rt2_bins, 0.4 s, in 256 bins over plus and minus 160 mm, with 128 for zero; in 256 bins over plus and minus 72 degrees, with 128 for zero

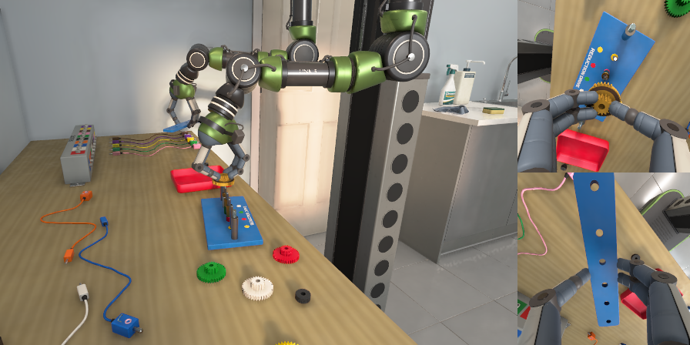R 424 -368 145, -2 1 -100, -77 64 2, 33, tips 0 -26 145, 12 25 146, -12 25 146. L 439 138 110, -8 -1 -100, 98 18 -8, 13, tips 0 15 128, 12 -15 131, -12 -15 130. Base. Camera 649 807 374, -38 -86 -33, -92 40 2

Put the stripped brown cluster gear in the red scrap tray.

0 128 128 128 128 128 128 218 128 128 128 128 128 128 128 128 128 124 36 128 128 128 120 255 128 128 128 128 128 128 128 128 128 128 128 128
